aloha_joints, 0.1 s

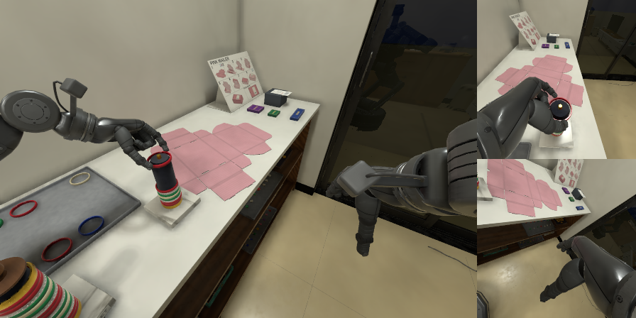R joints 98 55 -53 139 78 -107 75, 392 -194 978, 0 0 -100, 100 0 0, 96, tips 15 -12 123, 21 106 124, 4 106 125, -13 107 122, -28 104 102. L joints 93 59 -64 94 105 -62 32, 563 200 989, -15 -61 -78, -97 24 0, 36, tips 14 -12 125, 15 -82 126, 6 -44 68, -10 -41 61, -21 -40 55. Torso joints 173. Base. Camera 177 0 1267, 80 0 -60, 0 -100 0
[1.627, 1.031, -1.113, 1.642, 1.833, -1.075, 0.555, 0.38, 0.014, -0.012, 0.125, 0.015, -0.082, 0.126, 0.006, -0.044, 0.068, -0.010, -0.041, 0.061, -0.021, -0.040, 0.055, 1.711, 0.966, -0.931, 2.421, 1.356, -1.876, 1.301, 1.00, 0.015, -0.012, 0.123, 0.021, 0.106, 0.124, 0.004, 0.106, 0.125, -0.013, 0.107, 0.122, -0.028, 0.104, 0.102, 0.173, 0.000, 0.000, 0.000]

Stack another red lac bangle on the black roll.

[1.571, 1.045, -1.119, 1.660, 1.820, -1.026, 0.534, 0.22, 0.015, -0.016, 0.125, 0.015, -0.079, 0.126, 0.006, -0.044, 0.069, -0.010, -0.041, 0.061, -0.021, -0.040, 0.056, 1.710, 0.966, -0.932, 2.421, 1.356, -1.876, 1.301, 1.00, 0.015, -0.012, 0.123, 0.021, 0.106, 0.124, 0.004, 0.106, 0.125, -0.013, 0.107, 0.122, -0.028, 0.104, 0.102, 0.173, 0.000, 0.000, 0.000]
